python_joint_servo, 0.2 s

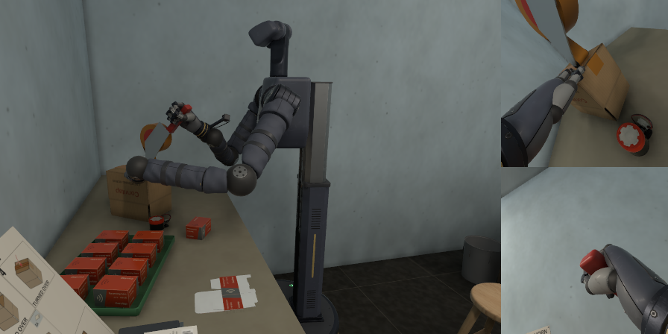R joints 32 -1 -66 108 -75 -40 133, 445 208 1220, 48 87 11, 53 -39 75, 0, tips 19 60 107, 19 40 77, 4 27 75, -9 31 75, -19 26 73. L joints 32 41 -27 81 102 -68 -68, 558 208 932, 12 -38 -92, -26 88 -40, 30, tips 56 -104 74, 27 -144 96, 5 -155 101, -18 -145 97, -40 -120 88. Torso joints 751. Base. Camera 254 1364 1320, -7 -97 -25, -100 7 1
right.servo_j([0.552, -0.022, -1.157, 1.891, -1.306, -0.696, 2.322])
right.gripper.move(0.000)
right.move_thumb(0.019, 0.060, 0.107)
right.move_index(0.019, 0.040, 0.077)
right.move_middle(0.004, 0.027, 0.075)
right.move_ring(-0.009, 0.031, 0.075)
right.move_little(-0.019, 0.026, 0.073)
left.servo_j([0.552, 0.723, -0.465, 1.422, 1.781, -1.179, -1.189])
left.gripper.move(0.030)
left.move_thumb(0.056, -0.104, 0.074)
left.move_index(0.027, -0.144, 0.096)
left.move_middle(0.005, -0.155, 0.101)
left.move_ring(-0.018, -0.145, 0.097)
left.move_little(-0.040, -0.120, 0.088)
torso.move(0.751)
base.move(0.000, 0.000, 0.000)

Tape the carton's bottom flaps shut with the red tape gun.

right.servo_j([0.572, -0.028, -1.225, 1.898, -1.313, -0.765, 2.316])
right.move_thumb(0.019, 0.077, 0.095)
right.move_index(0.019, 0.036, 0.071)
right.move_middle(0.004, 0.026, 0.068)
right.move_ring(-0.008, 0.031, 0.071)
right.move_little(-0.018, 0.025, 0.068)
left.servo_j([0.560, 0.722, -0.479, 1.416, 1.764, -1.182, -1.180])
left.gripper.move(0.015)
left.move_thumb(0.055, -0.104, 0.074)
left.move_index(0.026, -0.140, 0.101)
left.move_middle(0.004, -0.150, 0.106)
left.move_ring(-0.017, -0.144, 0.099)
left.move_little(-0.040, -0.123, 0.085)
